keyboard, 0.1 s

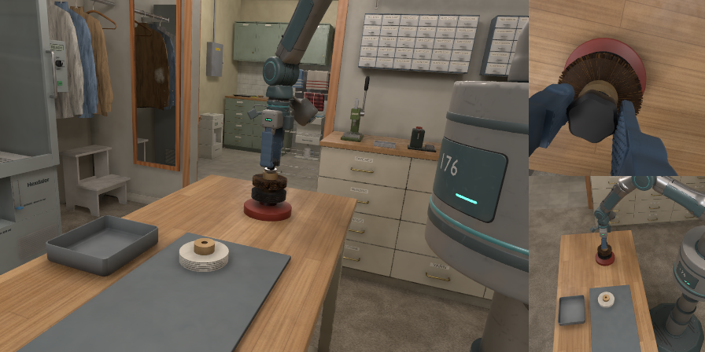R 43 234 1016, 0 100 0, 41 0 91, 40. Base. Camera 1202, 2 26 96, 100 -7 0

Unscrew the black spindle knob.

> a4 q12 x10
